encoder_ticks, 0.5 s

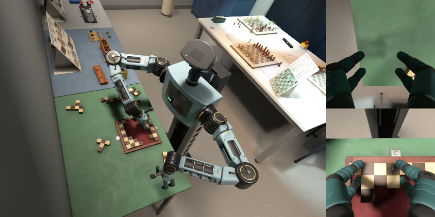R joints 94 42 -121 128 111 -64 -4, 210 -99 37, -53 12 -84, 22 98 0, 58, tips 19 -39 131, 19 36 131, -19 44 131, -19 -45 131. L joints 96 76 -104 130 -94 83 -49, 367 271 91, 0 0 -100, -22 -97 0, 59, tips 19 38 131, 19 -37 131, -19 -38 131, -19 38 131. Torso joints 642. Base. Camera 737 450 1101, -49 -42 -76, -79 59 18
3120,2521,674,3504,3310,1318,1997,58,19,-39,131,19,36,131,-19,44,131,-19,-45,131,3141,2915,864,3522,977,2989,1485,59,19,38,131,19,-37,131,-19,-38,131,-19,38,131,642,0,0,2048

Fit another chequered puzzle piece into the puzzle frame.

3120,2521,674,3503,3310,1318,1998,86,19,-51,131,19,51,131,-19,52,131,-19,-51,131,3141,2915,864,3523,977,2989,1485,59,19,37,131,19,-38,131,-19,-39,131,-19,39,131,642,0,0,2048
